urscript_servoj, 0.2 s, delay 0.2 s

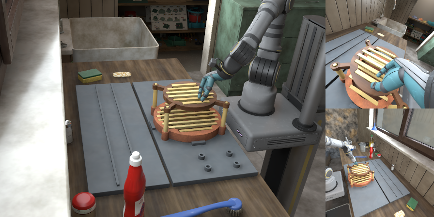R joints -50 -17 -10 134 -38 69 158, 341 93 169, 41 20 -89, 0 -98 -22, 8, tips 13 24 105, 13 56 106, 5 34 54. Torso joints 538. Base. Camera 793 1138 779, -25 -82 -51, -97 25 6
servoj([-0.8796, -0.2917, -0.1676, 2.3464, -0.6687, 1.2078, 2.7574])
rq_move(229)
set_thumb([0.013, 0.024, 0.105])
set_index([0.013, 0.056, 0.106])
set_middle([0.005, 0.034, 0.054])
set_torso([0.538])
set_base([0.000, 0.000, 0.0000])

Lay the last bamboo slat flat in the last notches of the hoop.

servoj([-0.8589, -0.2972, -0.1798, 2.1750, -0.6446, 1.3314, 2.6213])
rq_move(233)
set_thumb([0.012, 0.025, 0.105])
set_index([0.013, 0.054, 0.106])
set_middle([0.005, 0.036, 0.060])
set_base([0.000, 0.000, -0.0002])
